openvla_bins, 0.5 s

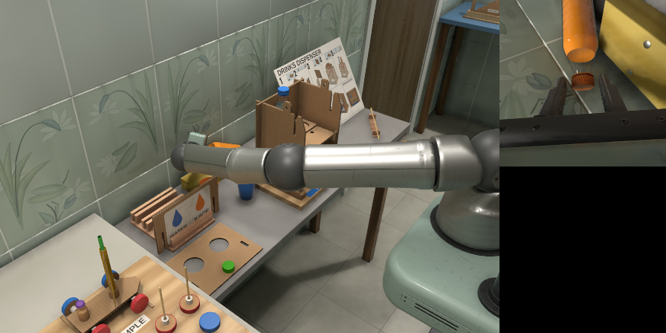R -150 -53 1424, 8 -13 99, -23 96 15, 42. Base. Camera 881, 0 -82 -58

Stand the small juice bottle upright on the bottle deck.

129 127 137 128 128 128 98 128 128 128
